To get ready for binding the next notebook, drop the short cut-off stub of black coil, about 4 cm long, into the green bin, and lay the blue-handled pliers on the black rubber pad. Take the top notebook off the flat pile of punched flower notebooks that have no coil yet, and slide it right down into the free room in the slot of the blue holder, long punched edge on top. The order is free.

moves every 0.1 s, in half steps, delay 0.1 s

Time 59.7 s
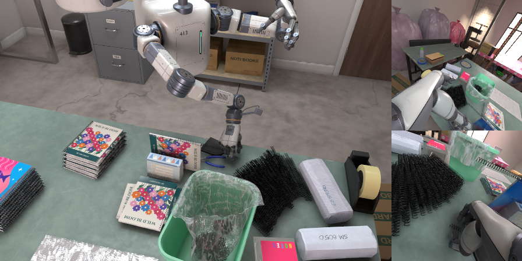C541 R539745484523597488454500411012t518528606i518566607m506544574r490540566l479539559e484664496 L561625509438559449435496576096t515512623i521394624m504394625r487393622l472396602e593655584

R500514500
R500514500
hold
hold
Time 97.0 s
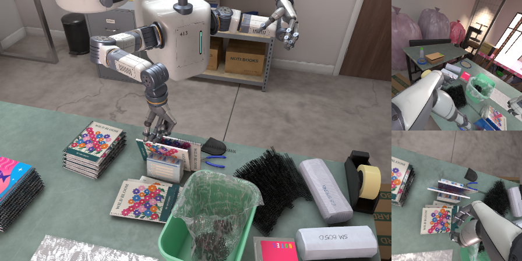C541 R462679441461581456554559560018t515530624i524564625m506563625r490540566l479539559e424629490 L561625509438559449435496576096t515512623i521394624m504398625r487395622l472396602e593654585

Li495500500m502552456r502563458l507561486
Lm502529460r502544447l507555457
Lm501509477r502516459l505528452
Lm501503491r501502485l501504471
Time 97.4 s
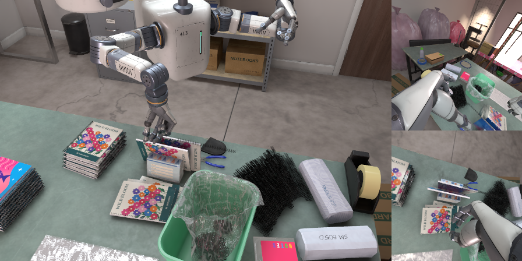C541 R462679441460581456554559560018t515530624i524564625m506563625r490540566l479539559e424629490 L561625509438559449435496576072t515512623i515395624m506455582r489460577l480461579e593654585

Lm500501494l500499491
Lm500500496r500500498l500500498
Lr500499496l500500498
hold
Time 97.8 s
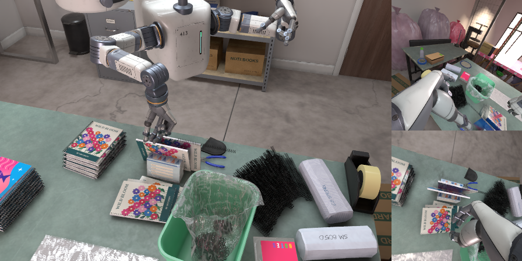C541 R462679441461581456554559560018t515530624i524564625m506563625r490540566l479539559e424629490 L561625509438559449435496576072t515512623i515395624m506457575r490461569l479461561e593654585

hold
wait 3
L479540494502510493500t500494502i500512502
L461578487504520484500t500488501i500517498
L453594483504526480500i500516497
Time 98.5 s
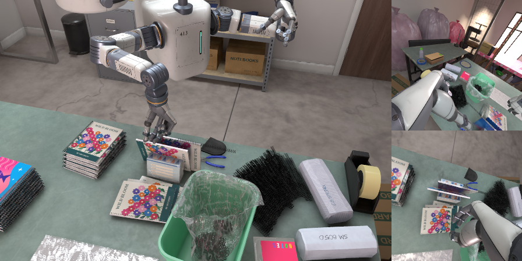C541 R462679441461581456554559560018t515530624i524564625m506563625r490540566l479539559e424629490 L560629509437561451437497578070t515511623i515397624m506457574r490460566l479461559e593656585

L451594483505526482500t500489499i500513487
L449594484505526482500t500491495i501511485
L452592485503524482500t500489489i500504492
L452594485503524482500t500488484i500503494
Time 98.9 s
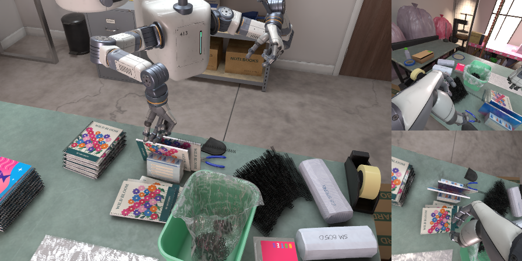C541 R462679441461581456554559560018t515530624i524564625m506563625r490540566l479539559e424629490 L549649506439571465453502588043t515496623i515419614m506457574r490460566l479461559e591666585

L452594485505526482500t501490493i500503498
L453592483505524482500t500489503i502513494m500500497r500500498l500500498
L453592483502524480500t500501500i500500499m500499500r499500500l501500500
L451592481503524482500t500501495m500500501r500500501l500500501
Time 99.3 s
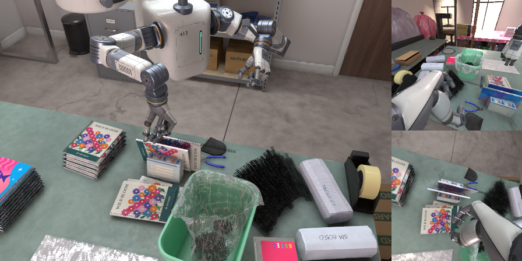C541 R462679441461581456554559560018t515530624i524564625m506563625r490540566l479539559e424629490 L539670503444580479470505595027t516483613i516425608m506457574r490460566l479461559e588674584

L452592479503522482500r500500501l500500501
L453592476505522482500t500501495
L455590474504522484500
L454590472504520484500
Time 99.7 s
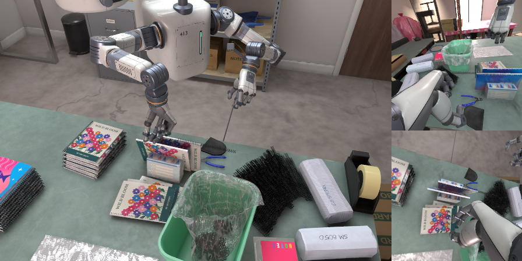C541 R462679441461581456554559560018t515530624i524564625m506563625r490540566l479539559e424629490 L529691499453588490489505599029t516484608i516422608m506457575r490460566l479461560e583682578

L453590470504520484500
L452590466502520485500
L454588466502518485500
L459588466502516487500
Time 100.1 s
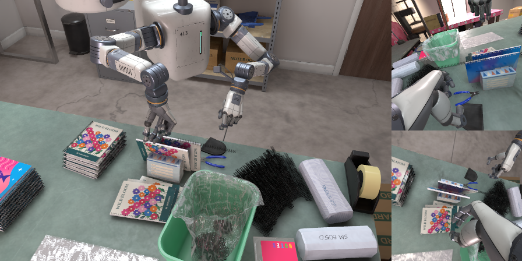C541 R462679441461581456554559560018t515530624i524564625m506563625r490540566l479539559e424629490 L519711492462593499505503600030t516484607i516422608m506457575r490460566l479461559e575688571

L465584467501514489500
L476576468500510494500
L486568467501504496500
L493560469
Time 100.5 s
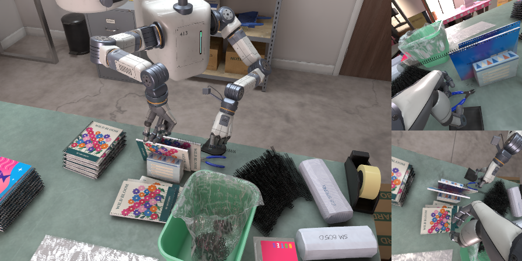C541 R462679441461581456554559560018t515530624i524564625m506563625r490540566l479539559e424629490 L511729485470595505516500599030t516484607i516422608m506457575r490460566l479461559e566693564

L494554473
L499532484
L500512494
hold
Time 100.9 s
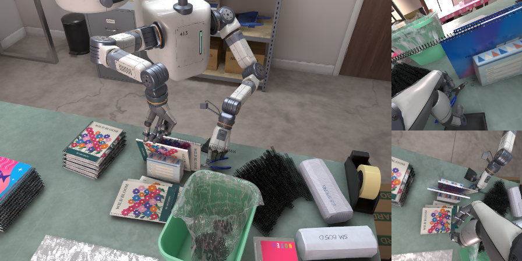C541 R462679441461581456554559560018t515530624i524564625m506563625r490540566l479539559e424629490 L510740480471596505516499599030t516484607i516422608m506457575r490460566l479461559e561695561

hold
L507500494500486500500t499502501i499498501
L512502486500472500500
L514502483498464501500i500499501
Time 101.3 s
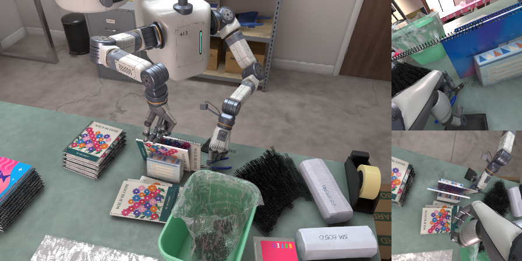C541 R462679441461581456554559560018t515530624i524564625m506563625r490540566l479539559e424629490 L511741479471596504512500599030t516484607i516422608m506457575r490460566l479461559e560695561

L515504481498464501500
L516506483500466500500
L514510483500468500500
L507518489500480500500
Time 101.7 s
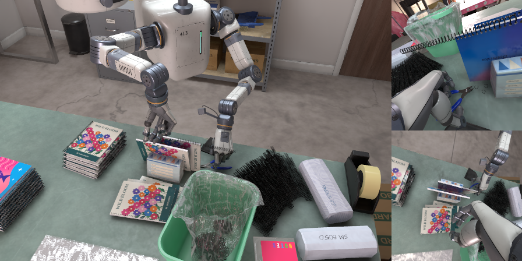C541 R462679441461581456554559560018t515530624i524564625m506563625r490540566l479539559e424629490 L514742475471596496486500599032t515486608i516421609m506457575r490460566l479461559e557698562

L503524497
L500522500
L500518500
L500510500
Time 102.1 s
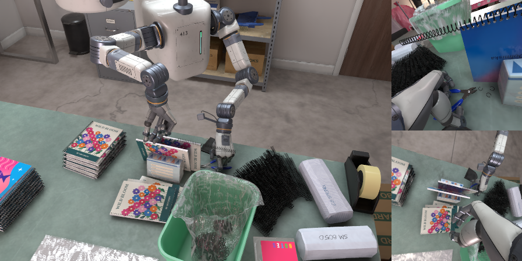C541 R462679441461581456554559560018t515530624i524564625m506563625r490540566l479539559e424629490 L515746474471596494477500597032t515486608i516421609m506457575r490460566l479461559e554700563

hold
hold
Lt501494499i501505499
hold
Lt501495499
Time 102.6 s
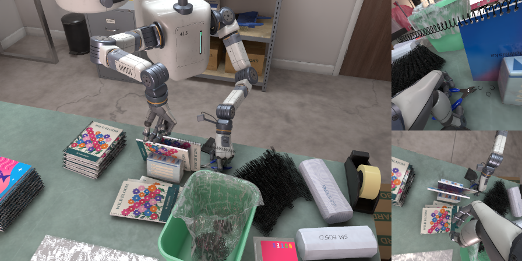C541 R462679441461581456554559560018t515530624i524564625m506563625r490540566l479539559e424629490 L515747473471596494478500597029t516484607i516423608m506457575r490460566l479461559e553700563

Lt500500499
Lt499498499i500505498m500500498r500500499l500500499
Lt500494499i501509497m500500497r500500497l501500497
Lt500491499i501510497m500500497
